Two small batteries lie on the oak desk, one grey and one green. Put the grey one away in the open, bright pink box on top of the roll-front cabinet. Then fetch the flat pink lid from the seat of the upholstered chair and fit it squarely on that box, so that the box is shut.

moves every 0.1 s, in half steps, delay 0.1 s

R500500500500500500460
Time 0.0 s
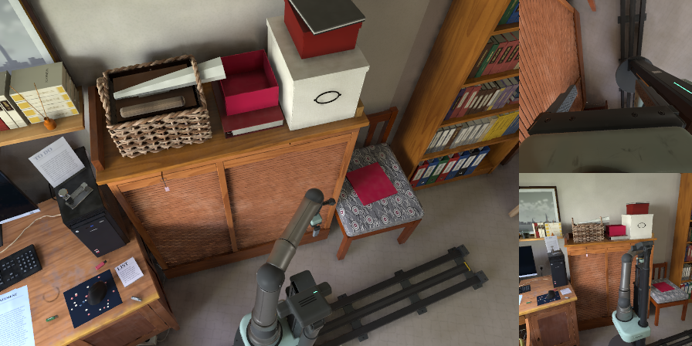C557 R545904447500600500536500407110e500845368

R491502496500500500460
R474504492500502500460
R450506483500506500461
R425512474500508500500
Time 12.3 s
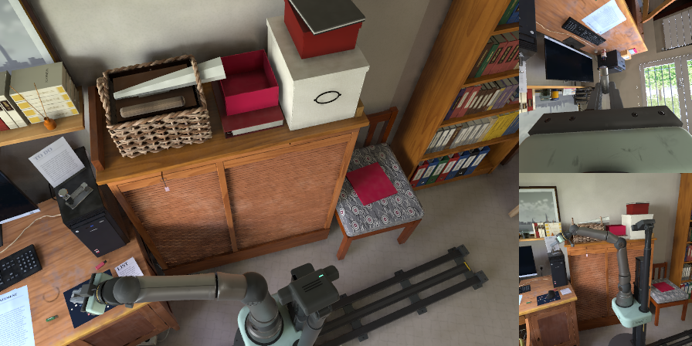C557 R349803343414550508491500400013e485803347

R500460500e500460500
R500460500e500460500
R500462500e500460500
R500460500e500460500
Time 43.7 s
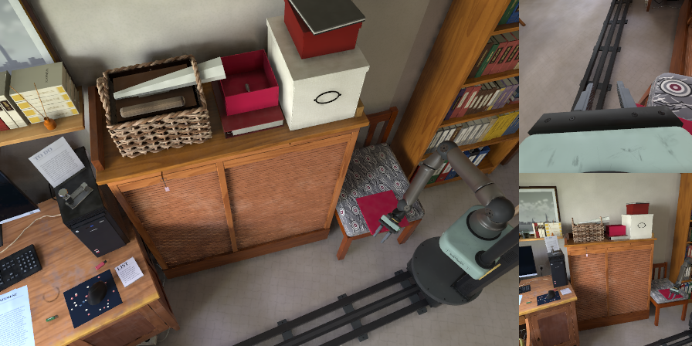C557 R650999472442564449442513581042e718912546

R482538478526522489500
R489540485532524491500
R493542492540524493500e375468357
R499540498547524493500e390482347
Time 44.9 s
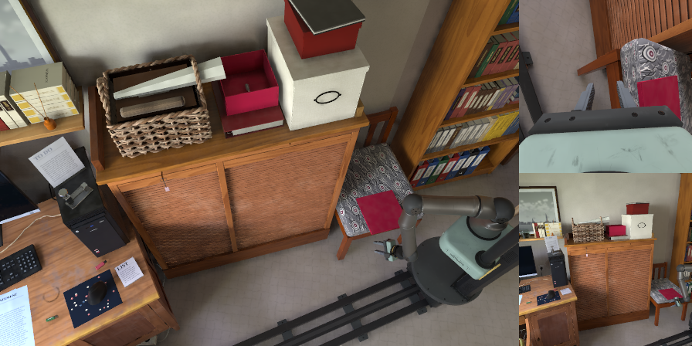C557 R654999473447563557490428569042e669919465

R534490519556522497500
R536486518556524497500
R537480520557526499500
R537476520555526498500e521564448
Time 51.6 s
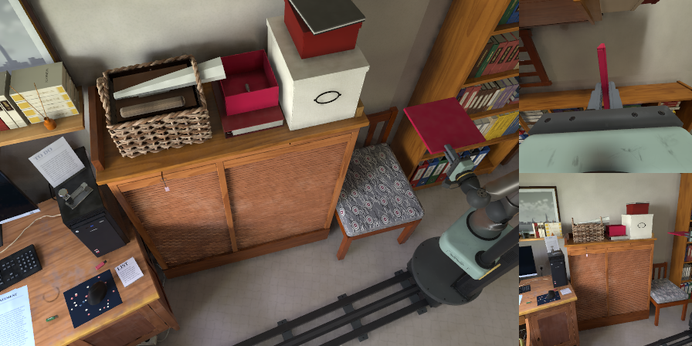C557 R674809484476500597500400499011e772817461

R513396499
R510420497
R505448497
R503474501
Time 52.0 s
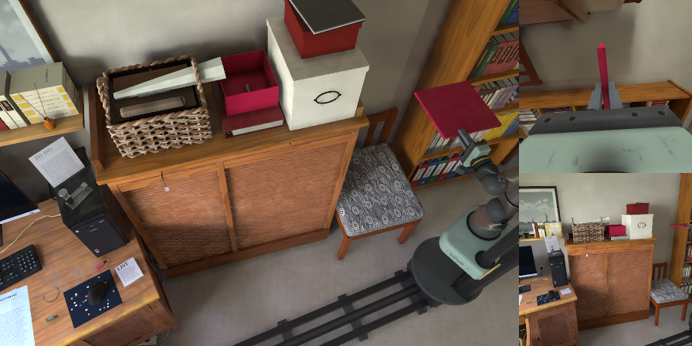C557 R677788483476499597500400499011e770817460

R501492502
hold
hold
hold
R499500498502500499500e496498509
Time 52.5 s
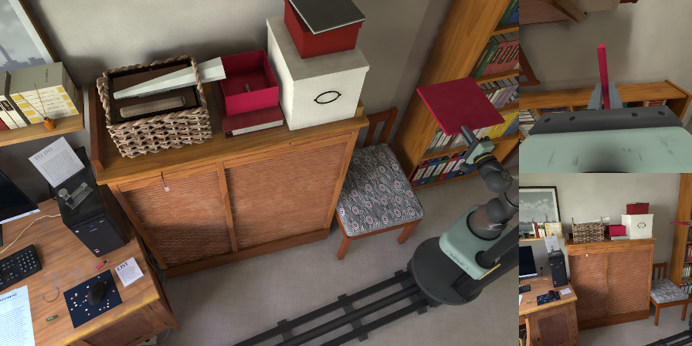C557 R677786483476499597500400499011e770817460

Re494498513
hold
Re496500509
hold
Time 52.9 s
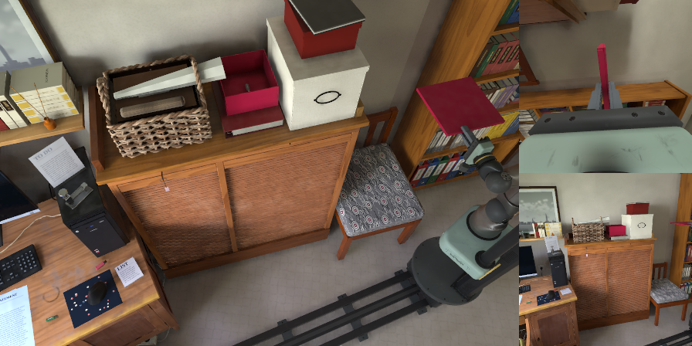C557 R677786483476498597500400498011e769816463

Re495500512
hold
hold
hold
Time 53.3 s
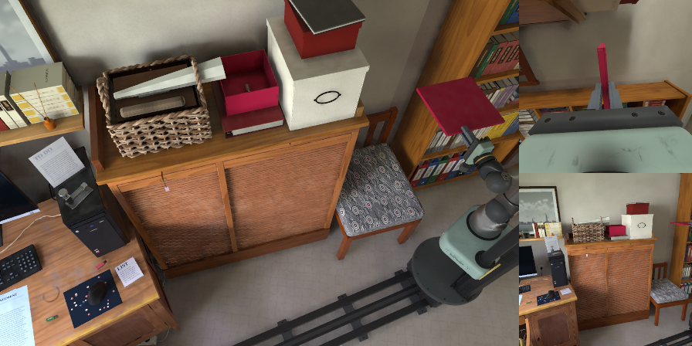C557 R677787483476499597500400498011e768816464

hold
hold
B501503500
B502509500
B504515500
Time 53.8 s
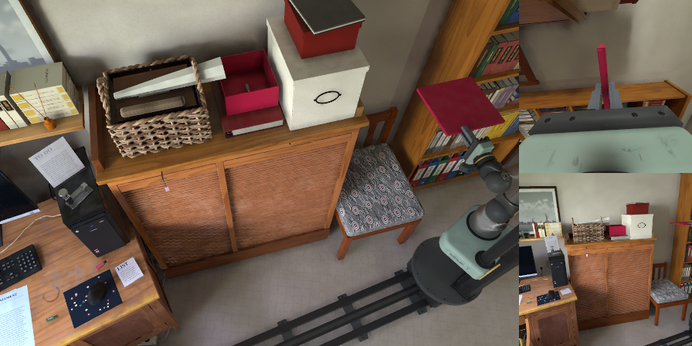C557 R677786483476499597500400498011e767816463

B507521500
B509526500
B510532500
B511537500
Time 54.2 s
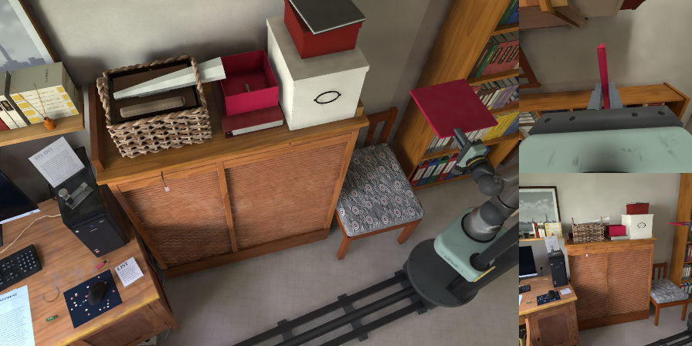C557 R667787479476499597500400498011e756816459

B513542500
B514546500
B516550500
B517554500
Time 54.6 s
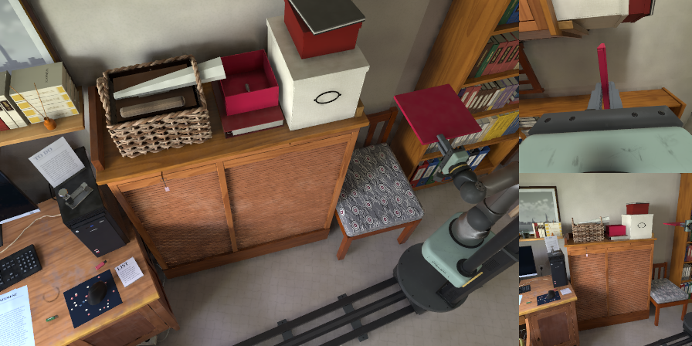C557 R648786471476499597500400498011e736816452

B517558500
B519561500
B520563499
B520565499
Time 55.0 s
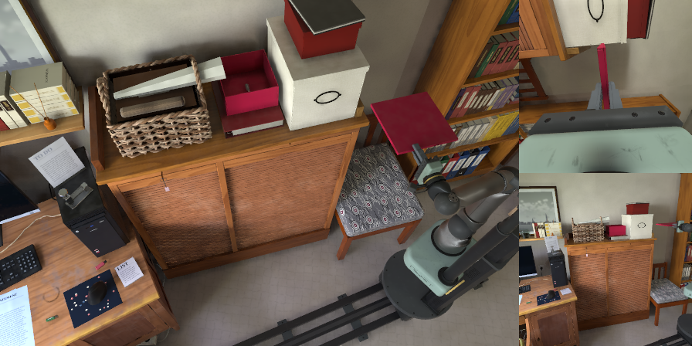C557 R619787461476499597500400499011e710816442

B521567500
B521568500
B521568500
B521568500
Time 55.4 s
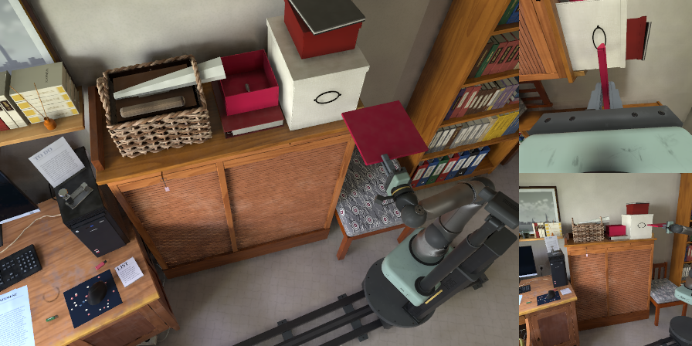C557 R593787451476499597500400498011e680816430

B521569500
B521568500
B521566500
B520564500
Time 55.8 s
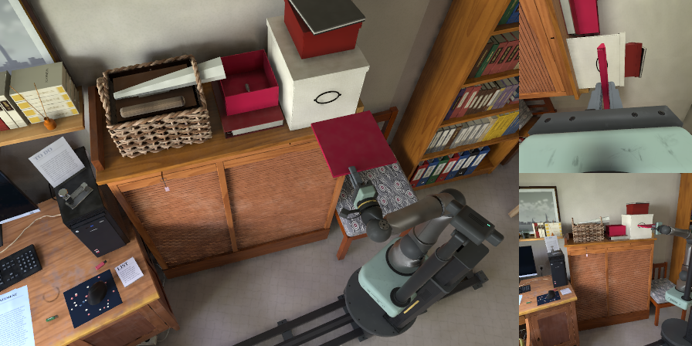C557 R563787439476499597499400498011e651816419

B519562500
B518559500
B517555500
B516551500
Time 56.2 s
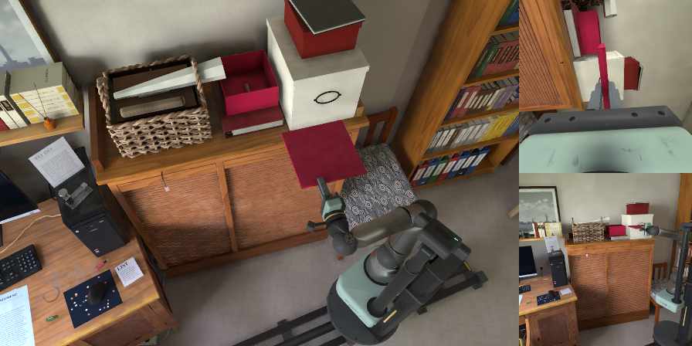C557 R537787429476499597500400498011e625816409

B515548500
B514544499
B512538499
B510533500
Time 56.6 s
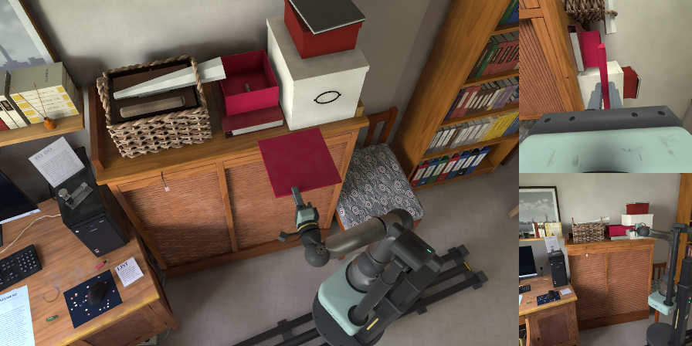C557 R517787422476499597499400498011e606816402

B508528501
B507523500
B506517500
B503511500
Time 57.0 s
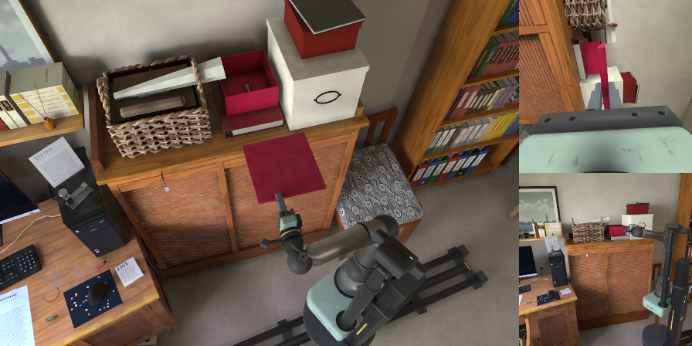C557 R506787417476499597500400498011e596816398

B501505500
hold
hold
hold
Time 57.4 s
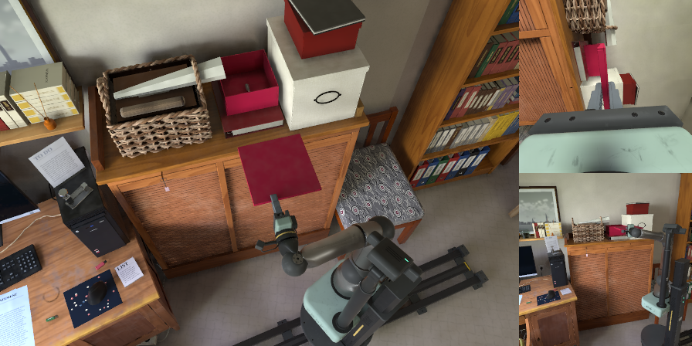C557 R504787417476499597500400498011e595816398

hold
R495500519
R489500541
R483500575503500501500
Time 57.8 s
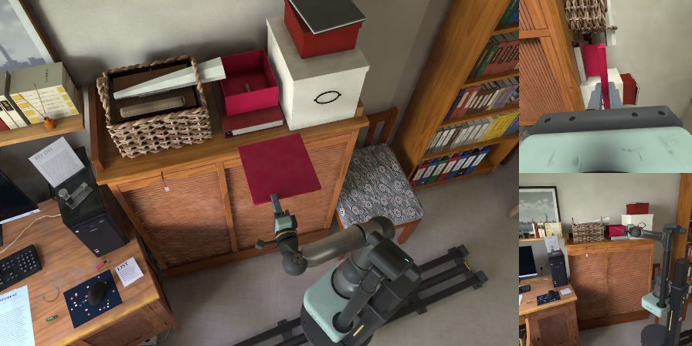C557 R503787419476499597500400498011e595816398

R477502599
R472502616
R473502620501500502500
R473500620
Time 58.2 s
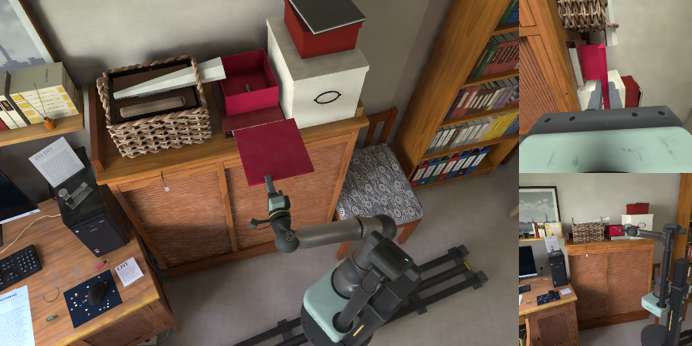C557 R498787441476498597500400497011e596816399

R472502618
R470502619
R469502622
R469502622
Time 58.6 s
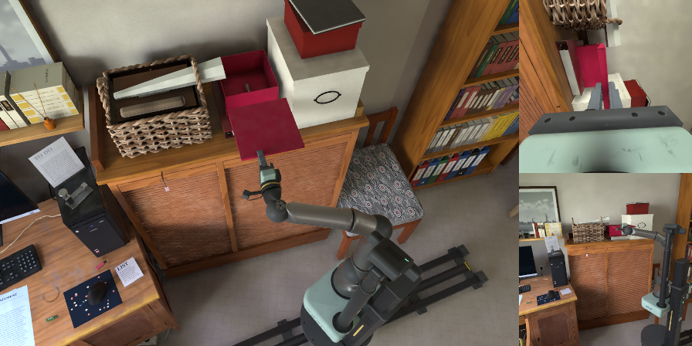C557 R491787468477498597501400498011e589816399

R470502624
R470502624
R469502622
R469500622e407520519
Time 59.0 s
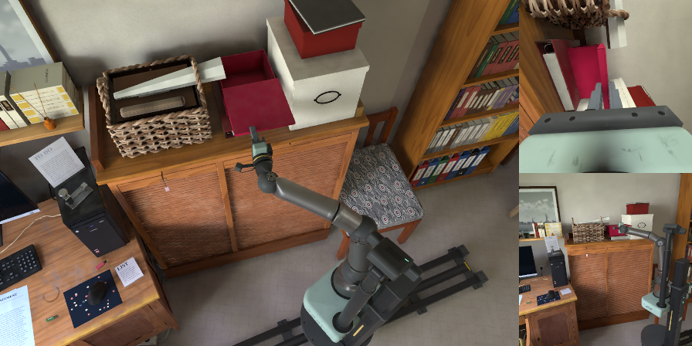C557 R484788499476498597501400498011e573818400

R469500622e404528533
R471500609e414532548
R476502597e429536557
R481500574e448532554
